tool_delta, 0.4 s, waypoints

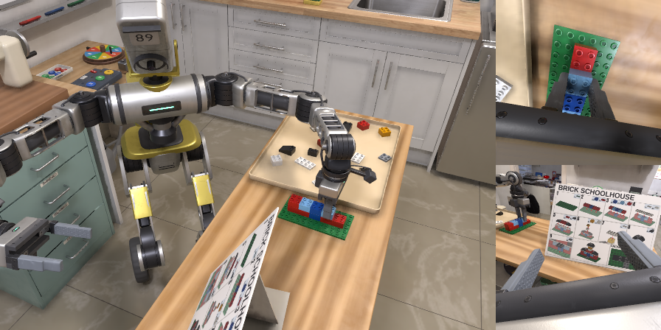R -331 605 519, 99 7 -10, -7 -33 -94, 110. L 225 773 801, 1 100 0, -44 0 -90, 31. Base. Camera 818, 0 61 79, 100 -1 0

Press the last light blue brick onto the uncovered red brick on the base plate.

R500500500 L500500501500500500512 B500500500
